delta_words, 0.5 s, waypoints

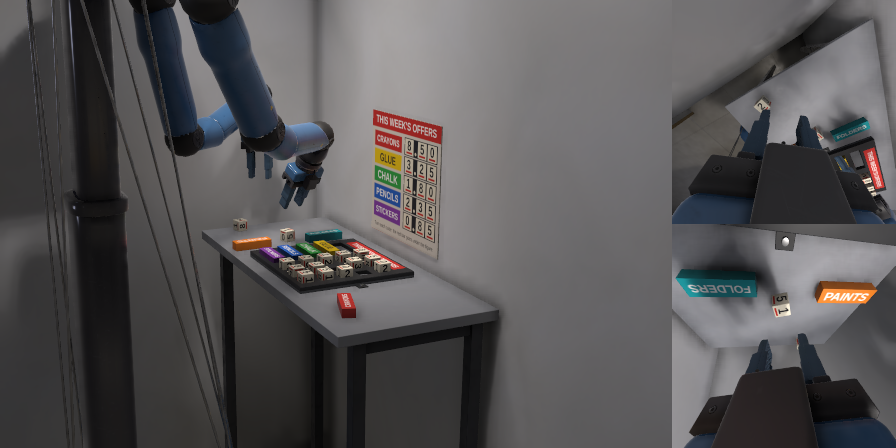R -116 550 2379, -34 86 39, -75 0 -66, 39. L -213 506 2531, 1 100 0, 97 -1 -26, 39. Base. Camera 663, 0 25 97, 100 -1 0

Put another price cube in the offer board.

R left 3 down 59 cw 1 L down 50 B500500500
